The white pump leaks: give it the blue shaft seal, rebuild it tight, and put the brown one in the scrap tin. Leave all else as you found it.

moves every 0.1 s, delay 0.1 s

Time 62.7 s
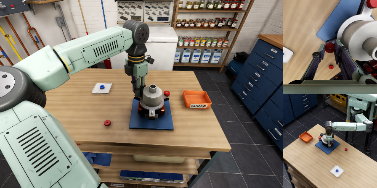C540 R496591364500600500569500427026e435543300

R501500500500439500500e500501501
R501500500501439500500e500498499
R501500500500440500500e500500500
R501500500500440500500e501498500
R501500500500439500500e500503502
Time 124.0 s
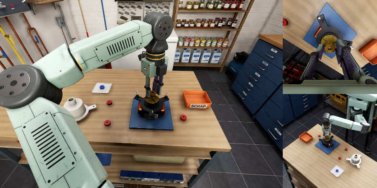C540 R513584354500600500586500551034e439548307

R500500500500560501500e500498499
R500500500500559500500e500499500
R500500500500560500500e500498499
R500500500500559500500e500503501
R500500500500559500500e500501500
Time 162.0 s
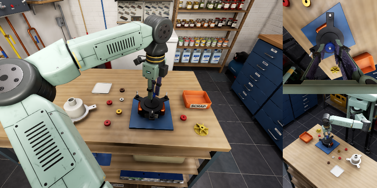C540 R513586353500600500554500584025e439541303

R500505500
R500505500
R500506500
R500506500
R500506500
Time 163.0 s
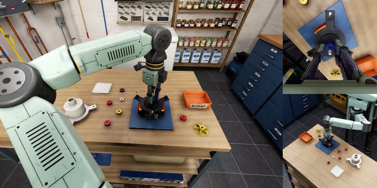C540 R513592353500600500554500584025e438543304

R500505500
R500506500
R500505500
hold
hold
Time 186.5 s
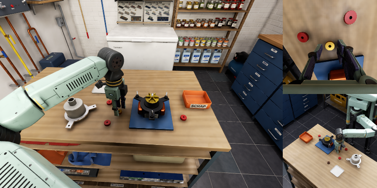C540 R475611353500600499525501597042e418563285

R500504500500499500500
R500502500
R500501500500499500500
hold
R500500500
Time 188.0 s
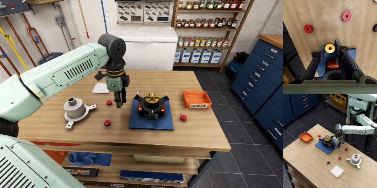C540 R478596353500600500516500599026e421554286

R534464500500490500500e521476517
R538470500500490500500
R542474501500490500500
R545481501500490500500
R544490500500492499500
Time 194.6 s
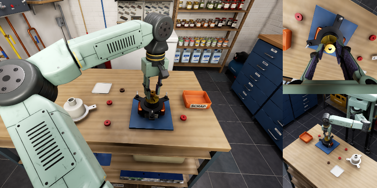C540 R513584354500600500410500457034e440541304

R499500501500439500500e500501501
R500500501500440500500e499501500
R500500500500440500500e500501500
R500500500500440500500e500500499
R499500500500439500500e499502500
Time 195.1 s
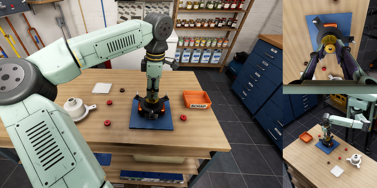C540 R513584354500600500500500400034e440541304

R499500500500439500500e499501500
R500500500500440500500e500498499
R500500500500440500500e500499500
R500500500500439500500e500500500
R500500500500439500500e500501500
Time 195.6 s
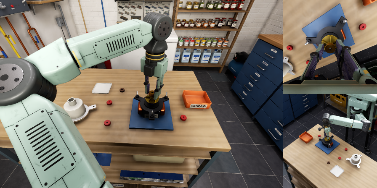C540 R512584354500600500591500458034e439541303

R500500499500440500500e500501500
R500500499500440500500e500499500
R500500500500440501500e500501501
R500500500500439501500e501500501
R500500500500444500483e501499500
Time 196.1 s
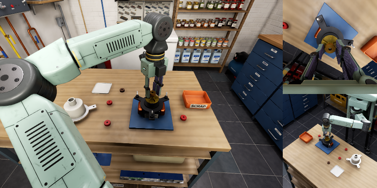C540 R512584354500600500577500563034e439541303

R500500500500462500500
R500500500500486500500
R500500500500517500500
R500500500500542500500
R500500500500553500500e498524513
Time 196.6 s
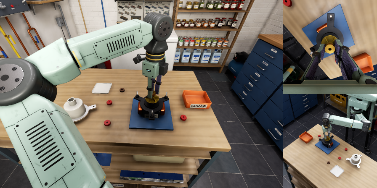C540 R512584354500600500559500581026e439541303

R500500500500556500500
R500500500500556500500e500514507
R500500500500556500500e500506503
R500500500500555500500e500496498
R500500500499555500500
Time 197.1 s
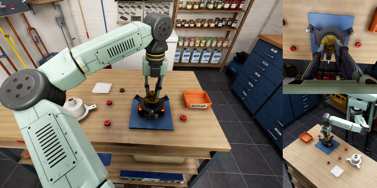C540 R512584354500600500600500491026e439550308

R500500500499555500500e500499499
R500500500500555500500
R499500500500555500500e500498499
R499500500500556500500e500500500
R499500500500555500500e500497499
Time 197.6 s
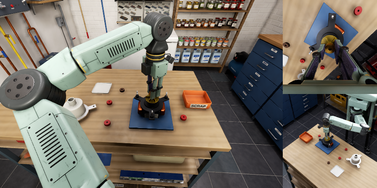C540 R513584354500600500544500410026e439549308

R499500500500555500500e501502502
R499500501500555500500e500499500
R499500501500556500500e501502502
R499500501500555500500e501497499
R499500501500556500500
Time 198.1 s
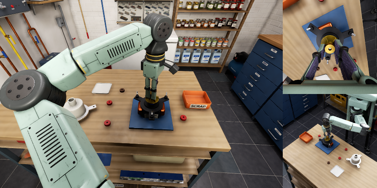C540 R513585354500600500447500415026e439550308

R500500501500556500500e501499500
R500500501500555500500e501496499
R500500501500556500500e500495498
R500500501500552500500
R500500501501533500500
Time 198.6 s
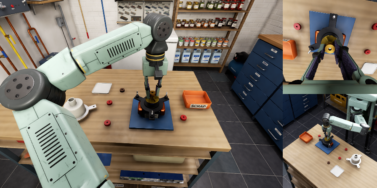C540 R513585353500600500400500501026e439549308

hold
hold
R500500501500500500500
hold
hold
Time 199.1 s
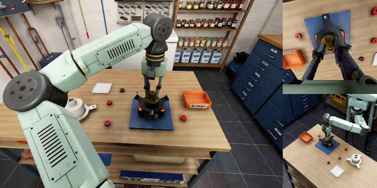C540 R513585353500600500402500521026e439551309

R500500502500494500510
R501500502500485500508
R501500501500467500500
R500500500501450500500e500478488
R500500500500443500500
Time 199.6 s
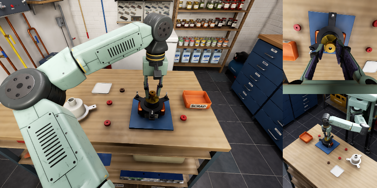C540 R513585354500600500401500487034e439549308

R499499500500441500500
R500500500500441500500e501490494
R500500500500440500500e500500500
R500500500500441500500e499502501
R499500500500441500500e499502501
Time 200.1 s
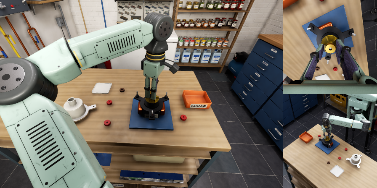C540 R513584354500600500466500406034e440541304

R499500500500441500500e499502500
R500500500500441500500e500499499
R500500500500441500500e500500500
R500500500501442500500e500497498
R500500500501441500500e499500499
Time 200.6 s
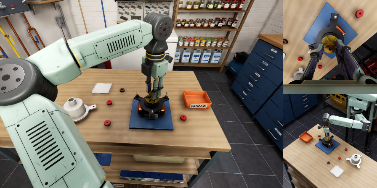C540 R512585354500600500568500426034e440541304

R500500500500440500500e499504502
R500500500500441500500e500500500
R500500500500441500500e500501500
R500500499500442500500e500498499
R500500500500441500500e500500500
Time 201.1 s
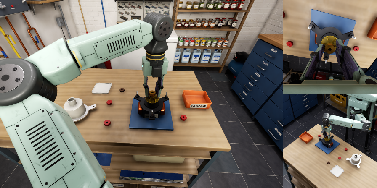C540 R512584354500600500596500526034e440541304

R500500500500440500500e500500500
R500500500500445500483e500500500
R500500500500462500500
R500500500500486500500
R501500500500517499500
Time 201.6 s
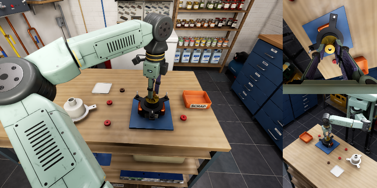C540 R512585354500600500541500591027e440540303

R501500501500542500500
R501500501500554500500e499523513
R501500501500557500500
R501500500500557500500e500513507
R501500500500557499500e500506503
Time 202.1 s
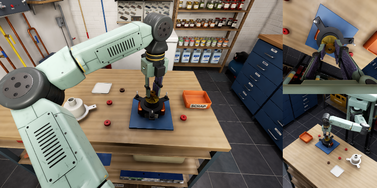C540 R512585354499600500594501534026e439548307

R500500500500556500500e500502501
R500500500500555500500e500502501
R500500500500555500500e500497498
R500500500500556500500e500500500
R500500500499555500500e501498500
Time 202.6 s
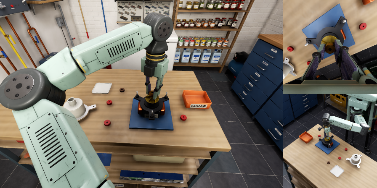C540 R513584354500600500578500437026e439549308

R500500501500555500500e501502502
R499500501500555500500e500500500
R499500501500556500500e500502501
R499500501500556500500e500498499
R499500501500556500500e500502501
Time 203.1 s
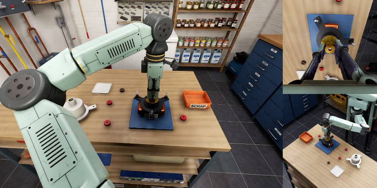C540 R513585354500600500486500401026e439550308

R499500501500555500500e501498500
R499500502500556500500e501502502
R499500502500555501500e501498500
R499500502501555500500e501501501
R500500502501554500500e500498499
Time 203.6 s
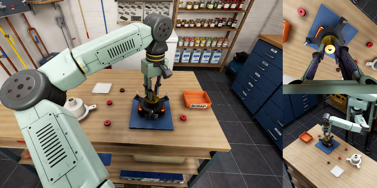C540 R513585353500600499408500461026e439550308

R500500502501551500500e501501501
R500500502501533500500
R500500502501513500500
hold
hold
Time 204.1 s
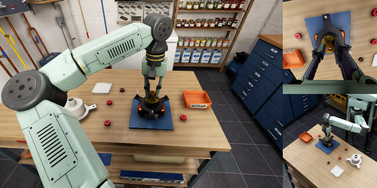C540 R513585353500600499402500520026e439551309

R500500503501493500510
R500500503501484500508
R500500503501467500500
R501499501500451500500
R500499500500442500500
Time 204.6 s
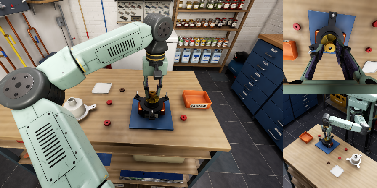C540 R513585354500600500401500486034e439548308

R500500500500440500500
R500500500500442500500e500489494
R500500500500442500500e499502501
R500500500501442500500e499501500
R500500500501440500500e499501499
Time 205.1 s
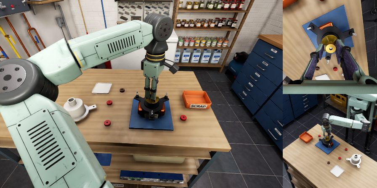C540 R513585354500600500468500405034e440541304

R499499500500442500500e499501500
R499500500500441499500e500499499
R500501500500441500500e500500500
R500500500500440500500e501498499
R500500500500441500500e500500500
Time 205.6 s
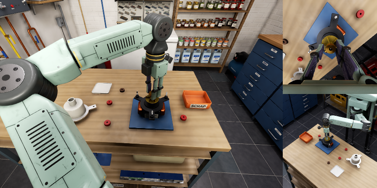C540 R513585354500600500569500428034e440541304

R499500500500442500500e500499499
R500500500500442500500e500500500
R500500500500442500500e499504502
R500500500500440500500e500500500
R500500500500442500500e500500500
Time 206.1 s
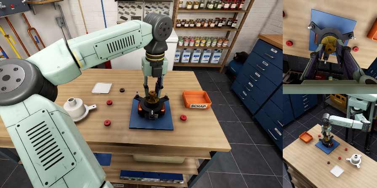C540 R512585354500600500596500528034e440541304

R500500499500441500500e500500500
R501500499500444500483e500500500
R500500500500463500500
hold
R500500501500517500500
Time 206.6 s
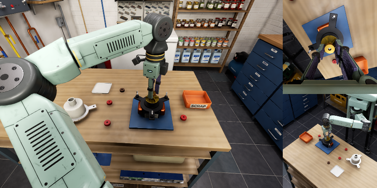C540 R512585354500600500541500591027e440540303

R501500502500542500500
R501500502500554500500e498524513
R501500502501557500500
R501500502500557499500e500513507
R500500502500557499500e500506503
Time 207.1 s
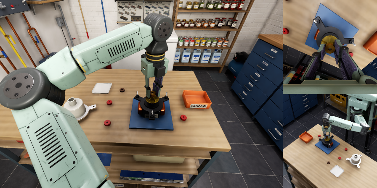C540 R512585354499600500594501535026e439548308

R500500502501556499500e500498499
R500500502501556499500
R500500502500557499500e500499499
R500500502500556500500
R500500502500556500500e500498499
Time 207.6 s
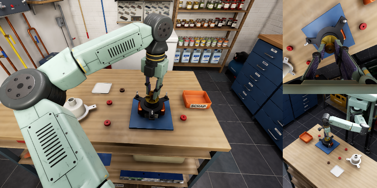C540 R513585354500600500578500438026e439549308

R500500502500556499500e499501500
R500500502500557499500e499498498
R500500502500557500500e500502501
R500500502500556500500e500499500
R500500502500556500500e500502501
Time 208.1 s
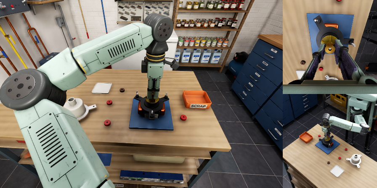C540 R513585354500600500488500401026e439549308

R500500502500556500500e500499499
R500500503500557500500e500502501
R500500503500558500500e500498500
R500500503500557500500e501502502
R500500503501556500500e501499500
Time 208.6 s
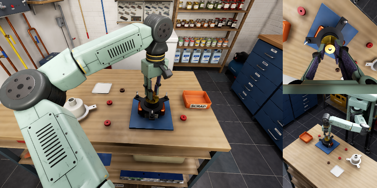C540 R513585354500600499408500460026e439550308

R500500503501552500500e501501501
R500500503501533500500
R500500503501514500500
hold
hold
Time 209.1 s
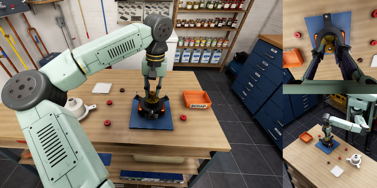C540 R513585353500600499401500517026e439550309

R500500500500500500500
hold
hold
hold
R500500500500500500516
hold
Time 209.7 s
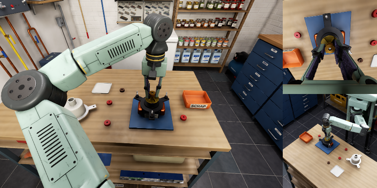C540 R513585353500600499401500517026e439550309

hold
hold
hold
R500493501501502500500
R499484502
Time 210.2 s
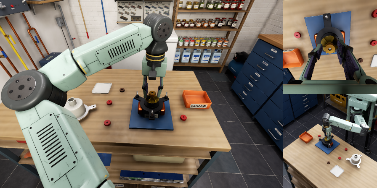C540 R512585353500600499401500517042e439550309

R489480502500498500500
R475481500500493500540
R461486499500488500540
R452491499500483500540
R448495499500479500540e476488462
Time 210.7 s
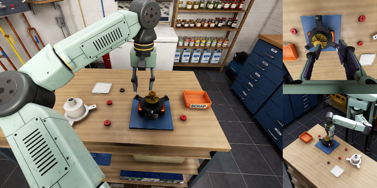C540 R500576354500600500400500506051e435547303

R447498499500478500538e479484459
R448500498500478500500e481491464
R448502499500478500500
R449504500500478500500
R448505499500478501500
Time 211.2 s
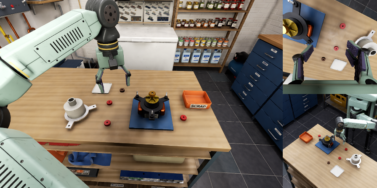C540 R472576353500600500406501465093e424544284

R448506498499478501500
R448506499500478500500
R448508499500477500500
R449511499500478501500
R450514499500480501500
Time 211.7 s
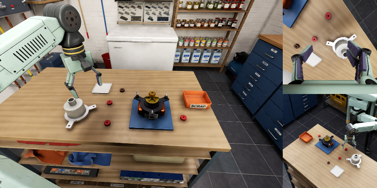C540 R444579352501600500429500430093e417547272

R453517499500483501500
R464520499500489501500e495507489
R478523499500494501500
R490518500
R497511500
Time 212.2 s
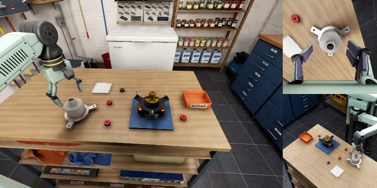C540 R425590352500600500446500416093e414551266

R500504500
R500502500
hold
hold
R501507500
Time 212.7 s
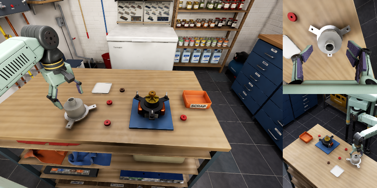C540 R425591352500600500446500416093e414553265

R501514500500501499500
R500519500
R499521500500501500500
R500521500
R500520500
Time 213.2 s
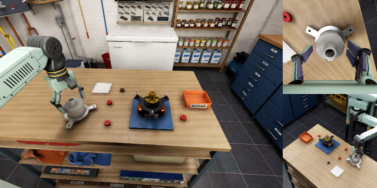C540 R425600352500600500445500417093e412556264

R500515500
R500510500500500500476
R500505500500499500500
R500502500500498500500
hold
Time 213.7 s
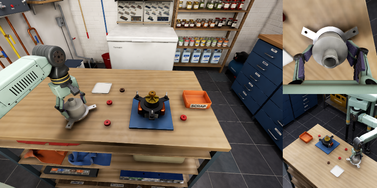C540 R425606352500600500446500416083e411560264

hold
hold
hold
hold
R502491500
